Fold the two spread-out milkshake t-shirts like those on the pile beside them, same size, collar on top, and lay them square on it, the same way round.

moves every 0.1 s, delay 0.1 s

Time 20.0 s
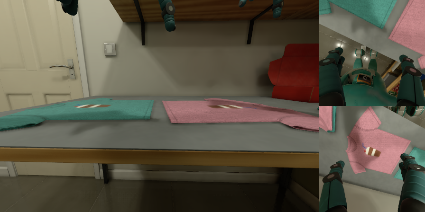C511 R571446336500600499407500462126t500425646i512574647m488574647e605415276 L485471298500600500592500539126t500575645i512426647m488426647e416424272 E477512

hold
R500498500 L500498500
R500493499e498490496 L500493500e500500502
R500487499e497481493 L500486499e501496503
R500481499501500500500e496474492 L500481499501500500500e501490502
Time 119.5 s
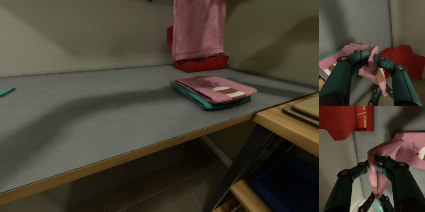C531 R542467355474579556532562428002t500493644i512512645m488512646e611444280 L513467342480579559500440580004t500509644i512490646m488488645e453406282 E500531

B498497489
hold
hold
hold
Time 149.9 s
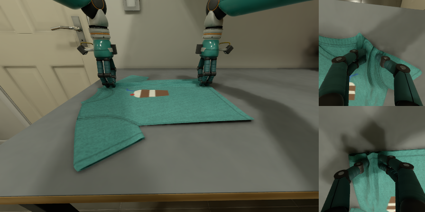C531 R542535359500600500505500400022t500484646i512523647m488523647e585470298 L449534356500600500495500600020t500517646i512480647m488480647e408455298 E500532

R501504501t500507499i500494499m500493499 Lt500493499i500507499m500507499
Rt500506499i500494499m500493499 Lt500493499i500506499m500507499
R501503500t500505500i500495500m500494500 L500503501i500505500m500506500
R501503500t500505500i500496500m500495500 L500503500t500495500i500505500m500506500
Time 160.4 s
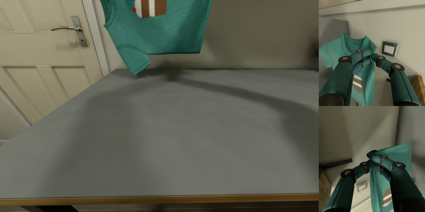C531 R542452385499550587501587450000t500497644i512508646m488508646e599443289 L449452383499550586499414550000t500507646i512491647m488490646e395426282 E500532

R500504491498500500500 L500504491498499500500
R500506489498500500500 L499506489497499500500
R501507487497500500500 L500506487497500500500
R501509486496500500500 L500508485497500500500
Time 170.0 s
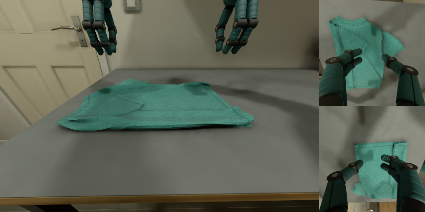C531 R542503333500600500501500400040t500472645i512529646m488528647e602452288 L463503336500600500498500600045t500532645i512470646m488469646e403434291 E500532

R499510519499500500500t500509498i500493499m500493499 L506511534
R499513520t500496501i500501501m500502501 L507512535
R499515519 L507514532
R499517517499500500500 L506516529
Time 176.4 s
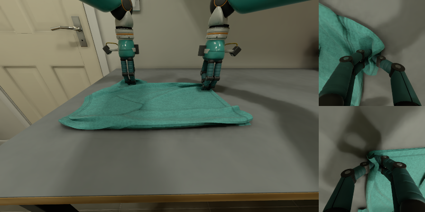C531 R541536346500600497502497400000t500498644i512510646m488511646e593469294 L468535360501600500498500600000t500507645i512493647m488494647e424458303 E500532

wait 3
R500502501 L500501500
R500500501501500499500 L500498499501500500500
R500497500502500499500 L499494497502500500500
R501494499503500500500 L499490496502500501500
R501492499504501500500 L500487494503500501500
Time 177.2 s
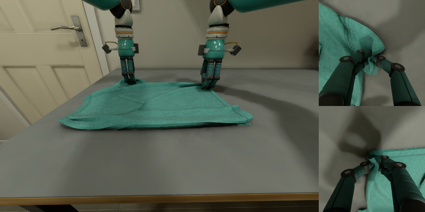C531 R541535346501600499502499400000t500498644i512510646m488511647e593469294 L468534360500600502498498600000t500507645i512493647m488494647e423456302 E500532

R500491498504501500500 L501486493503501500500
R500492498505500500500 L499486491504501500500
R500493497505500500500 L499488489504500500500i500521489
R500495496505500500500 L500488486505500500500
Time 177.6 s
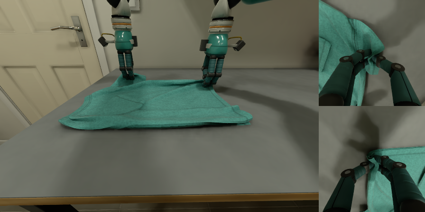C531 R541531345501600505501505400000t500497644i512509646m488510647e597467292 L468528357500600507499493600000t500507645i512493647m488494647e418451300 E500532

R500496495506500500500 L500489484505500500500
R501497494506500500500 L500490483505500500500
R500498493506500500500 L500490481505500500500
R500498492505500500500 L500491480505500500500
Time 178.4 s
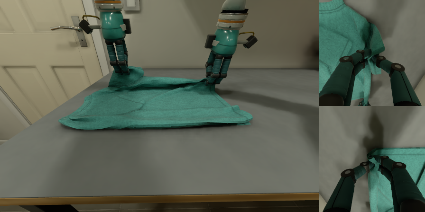C531 R541529340500598522501522402000t500497644i512509646m488510647e604465287 L468519342500597523499477597000t500507645i512493647m488494647e405441294 E500532

R500501492505500500500 L500502481504500501500
R500502493504500500500 L500505481504500501500e497495497
R500502493504500500500 L500507481504500500500
R501503493504500500500 L500508481504500500500
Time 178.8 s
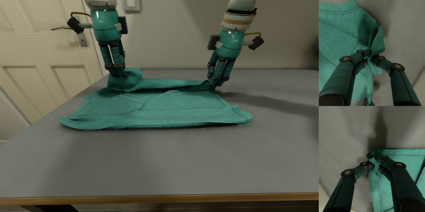C531 R541529337500596529501529404000t500497644i512509646m488510646e607465285 L468520333499596529499471596000t500507645i512493646m488494647e403439292 E500532

R501504493505500500500 L500509481504500500500
R500504493505500500500 L500510481505500500500
R500504493504500500500 L500511482505500500500
R500504494503500500500 L500512482503500500500
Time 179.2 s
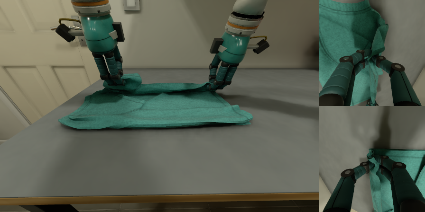C531 R541530334500594535501535406000t500497644i512509646m488510646e610466283 L468523326500594535499465594000t500507645i512493646m488494647e401440291 E500532

R500504495503500500500 L500512484502500500500
R500504495503500500500 L500511486502500500500
R500504496 L500511487502500500500e504505503
R500503497501500500500 L500509490
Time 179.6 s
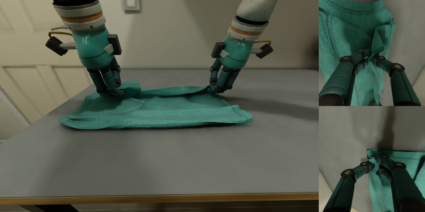C531 R541531332500592540501540408000t500497644i512509646m488510646e611467282 L468528318500592540499460592000t500507645i512493646m488494647e401443292 E500532

R501503498501500500500 L500507492501500500500
R500502498501500500500 L500506494
R500502498 L500506495
L500503498501500500500
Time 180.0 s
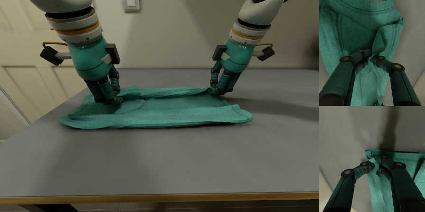C531 R541532330500591542501542409000t500497644i512509646m488510646e611468282 L468531315500591541499459591000t500507645i512493646m488494647e402445293 E500532

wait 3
Rt500523485
Rt500513491i500487494m500486494 Lt500483489i500512493m500513492
Rt500494498i500502498m500501498 Lt500502497i500496498m500496498
Rt500480501i500513500m500512500 Lt500516500i500484500m500484500
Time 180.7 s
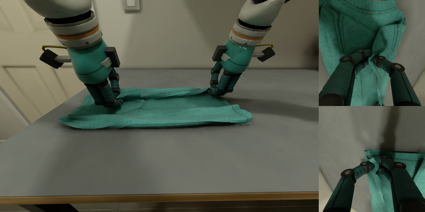C531 R541532330500591542501542409000t500497644i512509646m488510646e611468282 L468532314500591542499458591000t500507645i512493646m488494647e402445293 E500532

Rt500477502i500516501m500515501 Lt500519501i500482501m500481501
Rt500480502i500515501m500514501 Lt500518502i500484502m500483501
Rt500492501i500507501m500507501 Lt500507500i500493500m500492500
Ri500502500m500502500 Lt500501500i500497500
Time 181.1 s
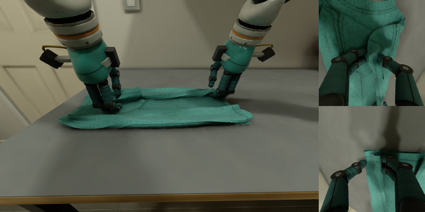C531 R541532330500591542501542409029t500476645i512522646m488522647e611468282 L468532314500591542499458591028t500524645i512478646m488478647e402445293 E500532

Rt500501500
Rt500501500i500499500
Li500498501m500498501
hold
hold
hold
hold
hold
Li500497501
hold
hold
Lm500497501
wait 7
R500500500499500500500e498496501 L500501500498500500500
R500500500498500500500 L500501500497500500500
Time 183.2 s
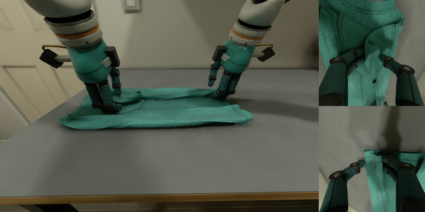C531 R541532330500591542501542409032t500475646i512524647m488524647e611468282 L468532314500591542499458591031t500525645i512476647m488476647e402445293 E500532

R500500501496500500500 L500500500496500500500i500497500
R500501500494500500500 L501501500494500500500i500497500
R500499500493500500500 L501500500493499500500
R500500500492500500500 L501500500492500500500m500497500
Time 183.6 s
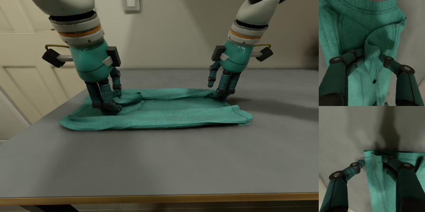C531 R541533330500593537501537407032t500475646i512524647m488524647e611467282 L469532314500593536499464593032t500525645i512476646m488476647e402445293 E500532

R500500500491500500500 L501499500490500500500
R499499499490500500500 L501499500489500500500m500498500
R499499499489500500500 L502499500488500500500i500499500m500499500
R500499499488500500500 L502499499488500500500i500501500m500501500
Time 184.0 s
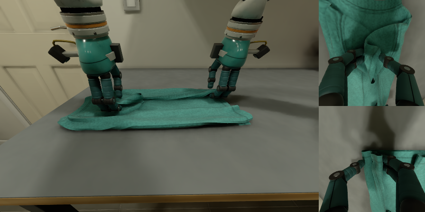C531 R541533330500597524501524403032t500475646i512524647m488524647e609466284 L469532314499597523499477597034t500525645i512474647m488474647e402444293 E500532

R500500498488500501500 L501499498488500500500t500499500
R500500497489500500500 L500499497488500500500t500496499i500504499m500504499
R500499494489499500500 L500499493487500500500t500494499i500505499m500505499e504501502
R500499490488499500500 L501499488487500500500e504500502
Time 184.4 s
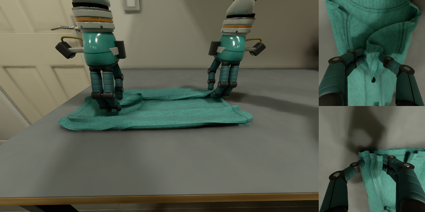C531 R541533328500600507501507400032t500475646i512524647m488524647e606466287 L469532312499600505499495600032t500524645i512475647m488475647e403445293 E500532

R501499487488500500500 L501498484488499500500t500503501i500499501m500499501
R500499486489500500500 L500498481488500500500i500498501m500498501
R500498485490500500500 L499497479490500500500
R500498485491500500500 L500497478492500500500t500502500m500499500
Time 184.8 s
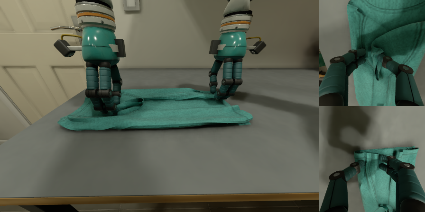C531 R541532323500599490502490401032t500475646i512524647m488524647e604467288 L470531305500599486499514599029t500523645i512477647m488477647e404445294 E500532

R500498485492500500500 L500495480495500500500
R500496485494500499500 L500493483497500500500
R500490486500500500500 L500488488501500500500
R501483487505500500500 L500484492505500500500
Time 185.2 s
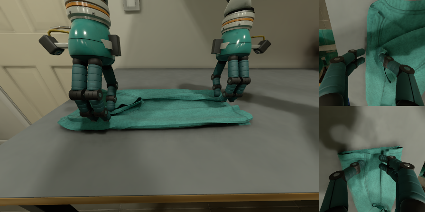C531 R541531316500598478502478402032t500475646i512524647m488524647e604467288 L470529297500597478499522597031t500525645i512477647m488476647e402445293 E500532

R501479489507500500500 L500481496507500500500
R500478492506500500500e508484494 L501480498506500500500
R500479496505500500500e505484496 L501481502505500500500
R500481497504500500500 L502483505504500500500
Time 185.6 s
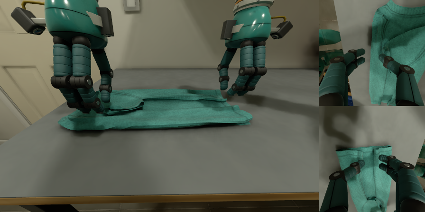C531 R542523312500599487502487401032t500475646i512524647m488524647e608461285 L470521295500599486499514599031t500525645i512477647m488476647e400439291 E500532

R499482498504500500500 L503484508504500500500
R500482498504500500500 L504483511504500500500e504486497
R500482498504500500500 L505484513504500500500e504487498
R500483498503500500500 L505485515504500500500
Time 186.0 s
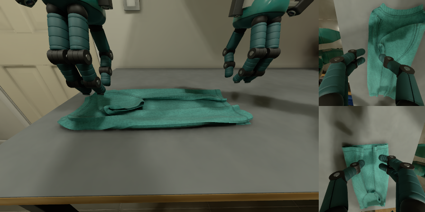C531 R542514311500600493502493400032t500475646i512524647m488524647e610456283 L471513298500600492498508600031t500525645i512477647m488476647e401434289 E500532

R500485499503500500500 L505487516503500500500
R500488499503500500500 L505489515502500500500
R500490500 L505490514502500500500
R500492500502500500500 L504492513503500501500
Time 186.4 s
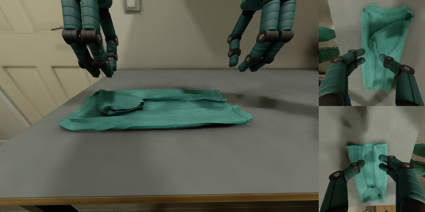C531 R542508310500600498502498400032t500475646i512524647m488524647e610453282 L473508305500600497498503600031t500525645i512477647m488476647e403432289 E500532

R500493500 L503494511
R500495500501500500500 L502496508501500500500
R500498500 L501498504
hold
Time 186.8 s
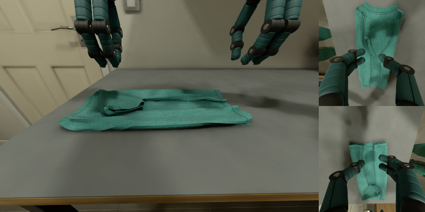C531 R542505310500600500502500400032t500475646i512524647m488524647e611451282 L474505309499600499498501600031t500525645i512477647m488476647e405431290 E500532

hold
R500500499500502500500t500496500i500504500m500504500 L502500502500502500500t500504500i500496500m500496500
R501500498500504500500 L504500504500504500500
R501501497501505500500t500497500 L507501506500506500500
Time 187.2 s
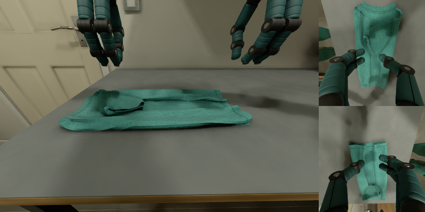C531 R542505310500600500500500400035t500473646i512525647m488526647e611451282 L475505310499600499500501600034t500526645i512475647m488475647e405431290 E500532

R501501496501506501500 L509500509500507500500
R501501495501508501500 L510500511500509500500
R501501495500509501500 L512500513501510499500
R501502494501511500500 L515501515501512499500
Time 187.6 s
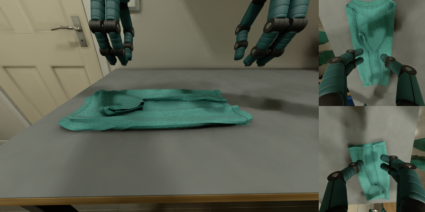C531 R542505308500600502489502401040t500471646i512528647m488528647e612451280 L479505314499600499512501599039t500529645i512473647m488473647e409432293 E500532

R501503493501513500500 L518501516500514500500
R502503493501514501500 L520501516500515500500
R502503494501513501500 L520500516500516500500
R501504494501514501500 L520500514500516500500
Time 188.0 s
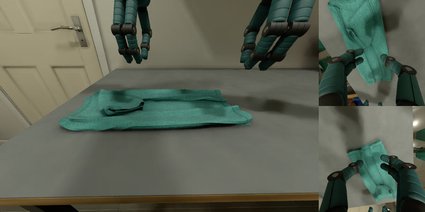C531 R543506305499600503470503405040t500471646i512528647m488528647e614451279 L487505321500600500533500595039t500529645i512473647m488472647e416435296 E500532

R501504494501514501500 L521501513501516499500
R502504495501514500500 L522501511501515499500
R502504495501514500500 L522501510500515500500
R501505496501514501500 L522501508500516500500
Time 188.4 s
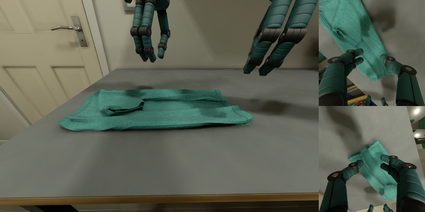C531 R543508303500600505451504413040t500471646i512528647m488528647e615451277 L496506326500600500554500584039t500529645i512473647m488472647e426437299 E500532

R501504497501513501500 L523502505500516500500
R501504498501513501500 L525502503500516500500e524502502
R501504499501513502500e504498496 L526502502500515500500
R501505499500512503500 L529502501500515501500
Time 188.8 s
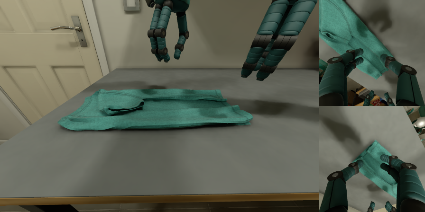C531 R544510302499600507434505425040t500471646i512528647m488528647e616452277 L506506329500600499572501569039t500529645i512473647m488472647e437439301 E500532

R502504499500512503500 L532503501499516501500
R502505498500512503500 L535506501499516501500
R501505499500512502500 L536507501499515501500
R501505499500512502500 L536507501499515501500
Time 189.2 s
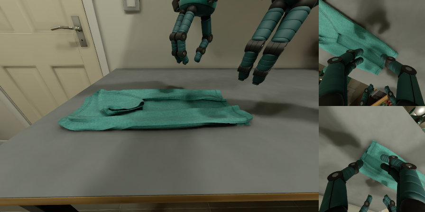C531 R544512301496600508422502438040t500471646i512528647m488528647e618452274 L520508329497600498586503550039t500529645i512473647m488472647e451442301 E500532

R501506500500512503500 L535509501499515501500
R502506500500511503500 L533510501499516501500
R502507499500511503500 L531512501499516501500
R501509499501512503500 L527513501499515501500
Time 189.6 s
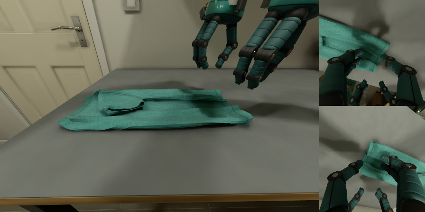C531 R545515301494600508412499453040t500471646i512528647m488528647e619453273 L535512329495600497596506529039t500529645i512473647m488472647e470448297 E500532

R500510500501512503500 L524514501500515501500
R500511500500512503500 L517514501500515501500
R501511500500511502500 L511515501499514501500
R500514500500507501500 L505517501499510500500
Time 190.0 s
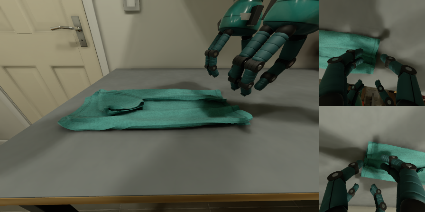C531 R545519301492599510405495469040t500471646i512528647m488528647e620455272 L544518330492600496599508506039t500529645i512473647m488472647e487456288 E500532

R499517500500503501500 L502520500500505500500
R499521500 L499521502
R499522500 L499521501
R499518500e497508503 L499517501
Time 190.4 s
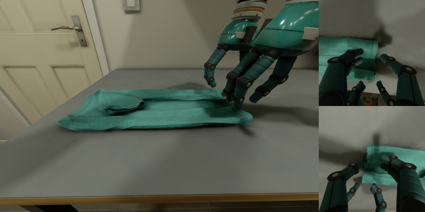C531 R545527301491599510404494474040t500471646i512528647m488528647e621459272 L545527330492600496600508499039t500529645i512473647m488472647e493462283 E500532

R499513500e498504502 L499513500
R499507500 L499507500
hold
hold
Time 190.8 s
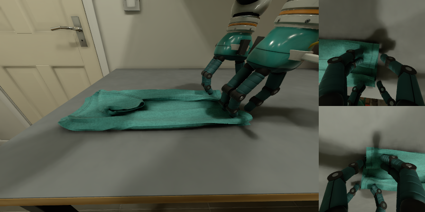C531 R544532301491599510404494473040t500471646i512528647m488528647e620462272 L544532330492600497600508500039t500529645i512473647m488472647e493465283 E500532

hold
R500500500 L500501499
R500501500 L500502500
R500503500 L500503500
R500503501 L500503500
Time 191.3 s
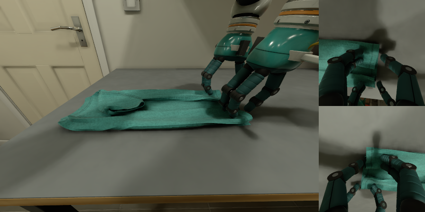C531 R544532301491599510404494473040t500471646i512528647m488528647e620462272 L544532330492600497600508500039t500529645i512473647m488472647e493465283 E500532

R500503501 L500503500
R500503500 L500503500
R500503500 L500503500
R499502500 L499503500
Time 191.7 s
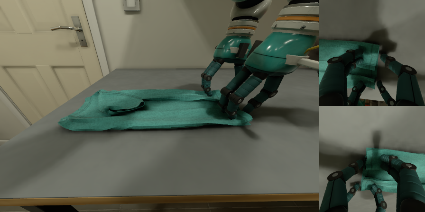C531 R544533301491599510404494473040t500471646i512528647m488528647e620463273 L544533330492600497600508500039t500529645i512473647m488472647e494466282 E500532

R499503500 L499503500
R500503500500501500500 L499503500
R500503501 L500503500
R500503501 L500503500
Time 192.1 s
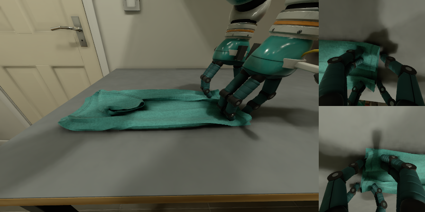C531 R544535301491599510404494474040t500471646i512528647m488528647e620463273 L544535330492600497600508500039t500529645i512473647m488473647e493467283 E500532

R500503500 L500503500i500499500
R500503500 L500503500
hold
hold
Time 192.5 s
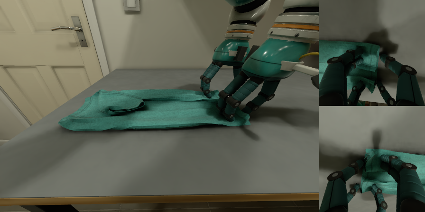C531 R544535301491599511404494474039t500471646i512527646m488528647e620464273 L544535330492600497600508500039t500528645i512472647m488472647e494467282 E500532

Lt500501501
R500503501i500501501 Lt500502501
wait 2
Rt500505500i500496501m500495500 Lt500496501i500505500m500505500
R499502500 L498503500t500496500
Rt500505500i500496500m500495500 Lt500495500i500505500m500505500
R499502500t500505500i500495500m500495500 L497503500t500494500i500505500m500506500
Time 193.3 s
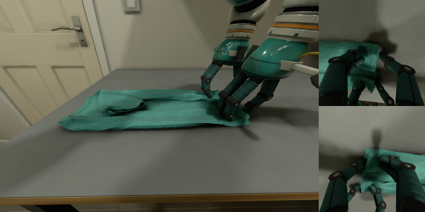C531 R543535301491599510404494474033t500475646i512525647m488524647e619464273 L544535330492600497600508500035t500527646i512475647m488476647e493467283 E500532

R499503500t500505500i500495500m500495500 L496502500i500505500m500506500
R499502500t500505500m500495500 Lt500494500i500505500m500506500
R499502500t500505500i500495500m500495500 L497502500t500494500i500505500m500506500
Rt500505500m500495500 Lt500494500i500506500m500506500
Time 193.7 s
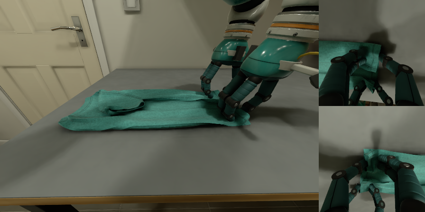C531 R543535301490599510404493474024t500480646i512522646m488519647e619464274 L543535330492600497600508500025t500522646i512479647m488481647e491466285 E500532

R500503501t500505500i500496500m500495500 L498502500t500494500i500506500m500506500
R499503500t500506500i500496500m500495500 L498503499t500493499i500506499m500507499
R499502500t500506500m500494500 Lt500493499i500506499m500507499
Rt500506500i500496501m500494500 L499502500t500494499i500506499m500507499
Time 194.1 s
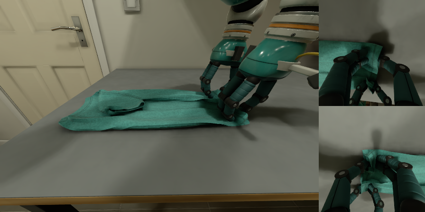C531 R542535301490599510404493474014t500486646i512519646m488514647e619465274 L542535330491600497600509500013t500515646i512484647m488486647e489466287 E500532

R500503500t500506500m500494500 L499502500t500495500i500505500
R499503500t500506499i500496500m500494499 L499503500t500495500i500505500m500506500
Rt500506499i500495500m500493499 Lt500495500i500505500m500506500
Rt500506499m500493499 Lt500495500i500505500m500506500
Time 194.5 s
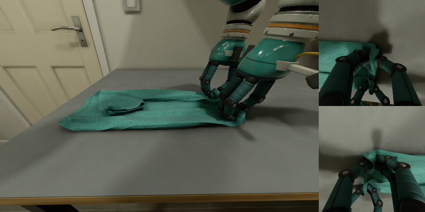C531 R541535301491599510404494474004t500491646i512516646m488510647e618465275 L541535330491600497600509500004t500510646i512487647m488491647e487465288 E500532

Rt500502499i500496500m500493499 Lt500494500i500506500m500502499
Rt500506497i500497499m500493497 Lt500493499i500506499
Rt500517492i500488496m500485493 Lt500493497i500506498m500507497
R502503501t500526485i500481492m500478488 Lt500484491i500514494m500516494
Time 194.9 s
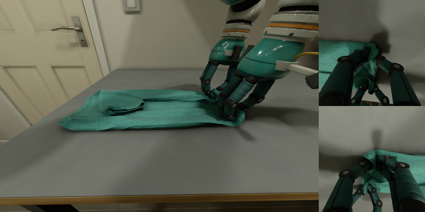C531 R541535301490599511404493474003t500492646i512515646m488509648e618465275 L541535330491600497600509500001t500507647i512488648m488490648e487465288 E500532

Rt500527483i500479491m500476487 L501503500t500475484i500521489m500524489
Ri500482492 Lt500473482i500523488m500525487
Li500521490
Lt500474483
R501503500 Lm500524488
L501503500
hold
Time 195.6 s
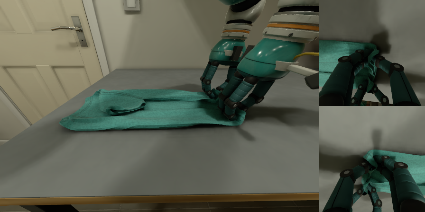C531 R541535301491599511404494474000t500495645i512510645m488509648e618465275 L541535330491600497600509500000t500505645i512492646m488492647e487465288 E500532

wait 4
R501500500500500499500 L500500500
R500497500 L500497500500500499500
R499493499501500498500 L499493501500500498500
R497490499501500498500 L497490501500500498500
R496487499501500497500 L495487501500500498500
